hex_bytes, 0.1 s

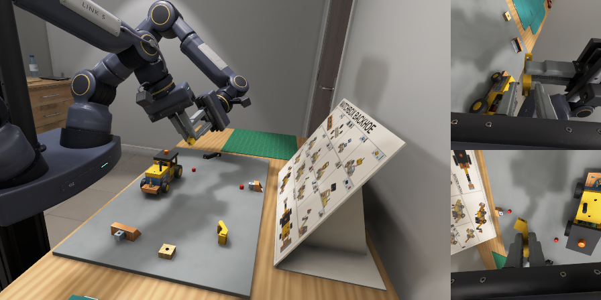R -76 205 644, 49 86 16, -87 47 13, 8. L -73 206 682, -50 42 -76, -49 -86 -16, 26. Base. Camera 369, 2 35 94, 100 -7 0

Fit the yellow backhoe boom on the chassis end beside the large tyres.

800800800800800800F3D7FC807802800800800E97800800800
